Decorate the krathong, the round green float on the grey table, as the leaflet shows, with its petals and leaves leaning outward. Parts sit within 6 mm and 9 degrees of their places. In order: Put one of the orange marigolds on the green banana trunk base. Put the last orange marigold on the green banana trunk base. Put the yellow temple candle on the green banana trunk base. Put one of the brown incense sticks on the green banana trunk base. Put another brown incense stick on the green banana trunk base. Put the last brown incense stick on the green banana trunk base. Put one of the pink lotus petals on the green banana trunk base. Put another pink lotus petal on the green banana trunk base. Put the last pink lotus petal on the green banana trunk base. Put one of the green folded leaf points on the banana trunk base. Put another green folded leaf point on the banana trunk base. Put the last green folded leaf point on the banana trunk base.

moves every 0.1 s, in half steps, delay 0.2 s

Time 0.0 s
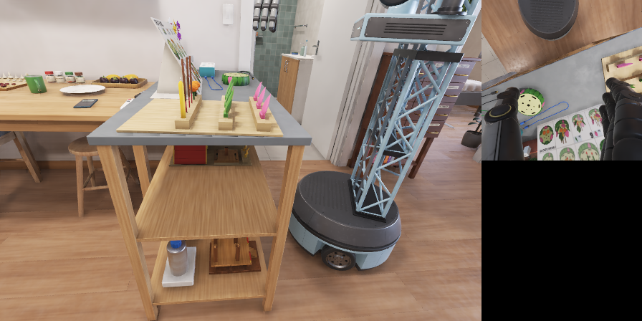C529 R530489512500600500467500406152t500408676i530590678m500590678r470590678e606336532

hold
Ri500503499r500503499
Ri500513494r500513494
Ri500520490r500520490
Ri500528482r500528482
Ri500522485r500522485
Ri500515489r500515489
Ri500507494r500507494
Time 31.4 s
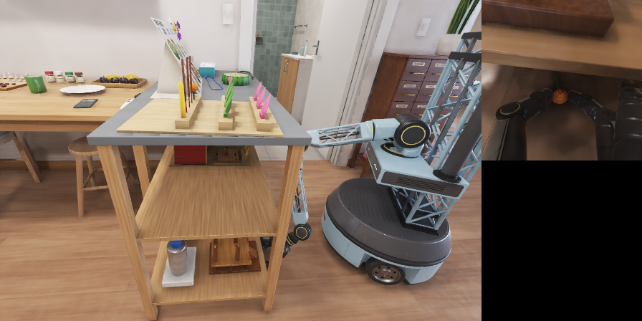C529 R541762452430571494487495599025t500472676i530609670m500520678r470615665e584619522

R516486498
R525478502
R533472505t500508498m500490497r500498501
R543466505t500505498i500501499m500494498r500499500
R550462505t500505499i500503498r500502498
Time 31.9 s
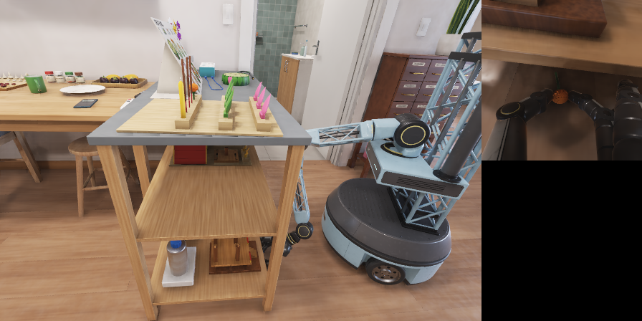C529 R543760452430571494487495599025t500473676i530608671m500521678r470610669e583618523

R554458505i500504497m500493498r500500499
R554458505t500506498i500504497m500491497r500496502
R547462505t500507498i500502499m500490497r500493504
R535470505t500508497i500501499m500488496r500492505
R521482505i500501499m500487496r500492504
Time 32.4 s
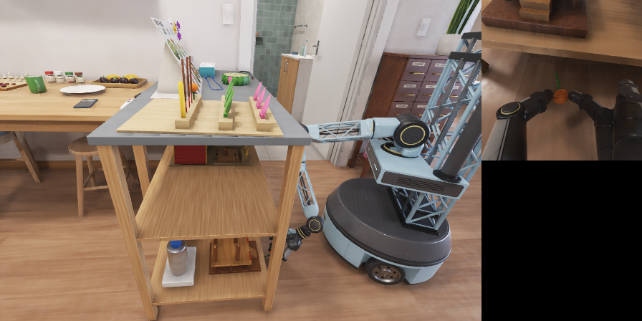C529 R557749453430571493486496599026t500473676i530608670m500522678r470607670e583612527

R511492502t500508498
Rt500506498i500496502m500491497
R501500498t500504499i500497502m500494498r500501499
Ri500499500r500505497
Rr500507496
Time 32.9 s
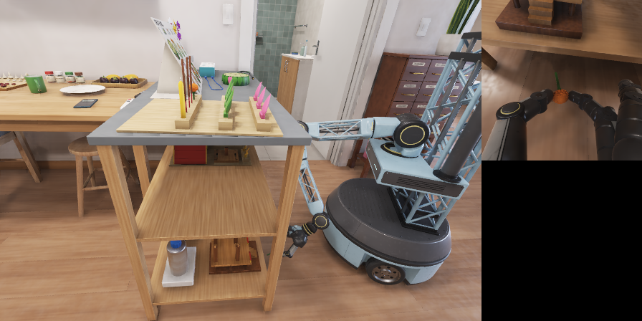C529 R562745454430571493486496599025t500473676i530607670m500521678r470597675e583610529

Rt500504499i500502498r500507497
Ri500501499r500505497
hold
R503494502
R508484503
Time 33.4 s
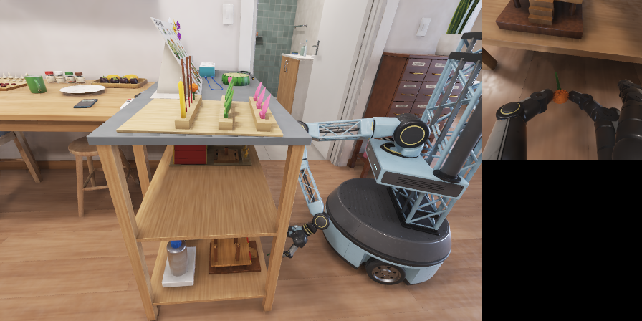C529 R562745453430571493487496599026t500473676i530607670m500522678r470605671e583610529

R511472502
R511464505
R515446510499496497500i500501500r500501500
R518426517500490493500
R519414522501484488500m500493498e508396549
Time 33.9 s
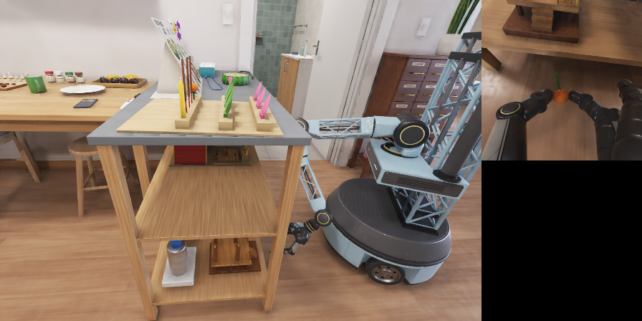C529 R564739454430571493486496599026t500473676i530606670m500522678r470606670e583606530

R518416524503480485500t500505499i500498501m500491498r500498501
R516420523504476483500t500506498m500490497r500495503e518378541
R515422520505474482500t500507498i500496502m500489496r500493504e522366529
R514424522505476482500t500508498i500494503m500488496r500492504e525362517
R512424518507476483500i500493504m500487496r500493503e528360502
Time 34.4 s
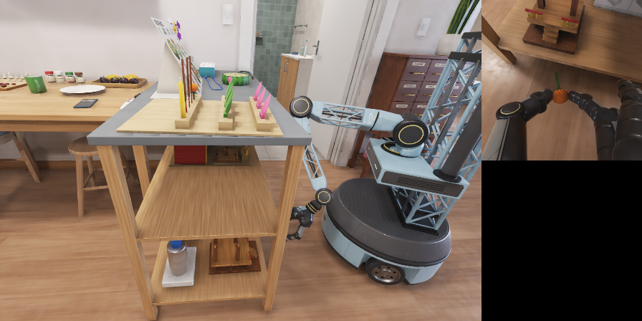C529 R569720459438577485472496596025t500473676i530606671m500521678r470605671e585581540

R512428518507476483500t500509498i500493503r500495502e532360495
R512430518507476483500i500494503r500497502
R511430519508478484500
R512432518508478484500
R512430518508478484500
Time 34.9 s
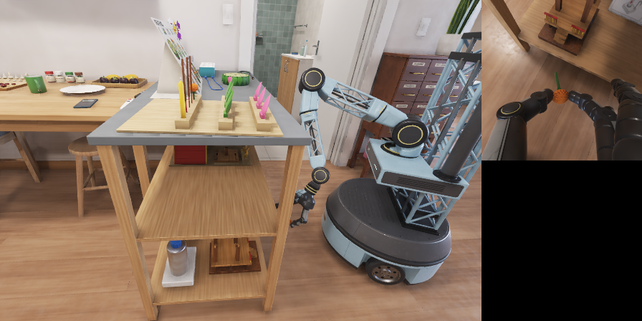C529 R574700464455587478451497587025t500473676i530597675m500521678r470596676e592547541

R512430518508478484500
R510432517510476485500
R510432517512476486500
R510432517512478486500
R512430518512478486500
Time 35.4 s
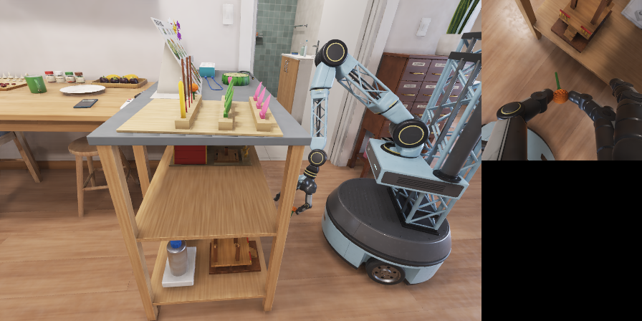C529 R577685468469593478436498577025t500473676i530595676m500521678r470595676e605516529

R510432517511478488500
R510430514512478489500
R510428517513476487500e576426390
R512424515515476488500e580434402
R512424518517476490500e578444427
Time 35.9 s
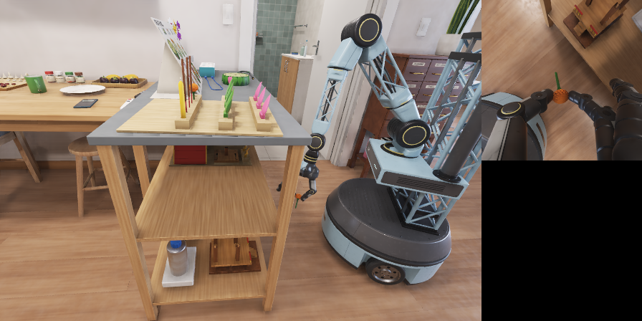C529 R581666473484597482421498562025t500473676i530595676m500521678r470595676e621492507

R514418519518474488500e581450444
R518404524521470487500e592450453
R518400524519472489500e593452466
R514412519517480492500e580462481
R509434516511488495500e559474494
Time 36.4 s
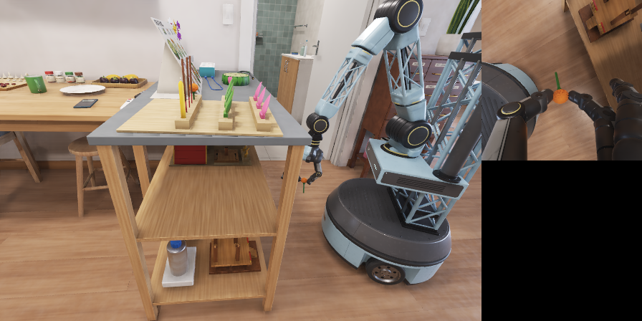C529 R586645478496600494409499541025t500473676i530595676m500521678r470595676e643477490

R508452510505494496500
R504464508502496497500
R501478503
R499488502t500506498i500499500m500491497r500499500
R500496500t500503499i500503499m500494498r500503498
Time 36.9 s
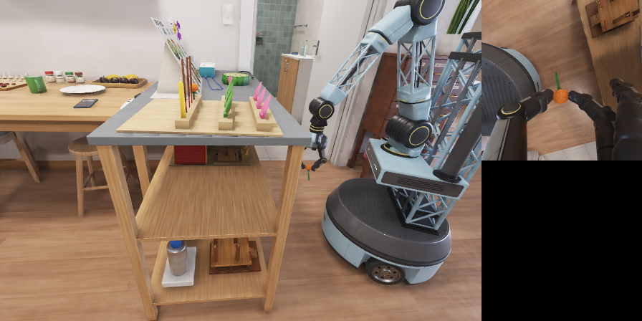C529 R588630481500600500406500533025t500473676i530595676m500521678r470595676e658470489

Ri500507497r500507496
Ri500509495r500509495
Ri500507496r500508496
R500498500
R500492500i500504498r500504498e501494498
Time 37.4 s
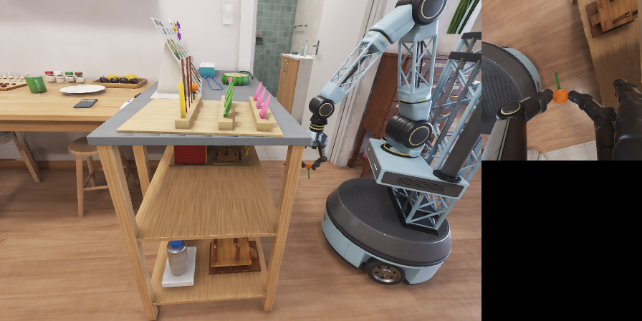C529 R588629481500600500406500533026t500473676i530602673m500522678r470602673e659469489

R500484500e501484498
R500474500e500472500
R500466500e499464502
R500456500e502458501
R500448500e507454500
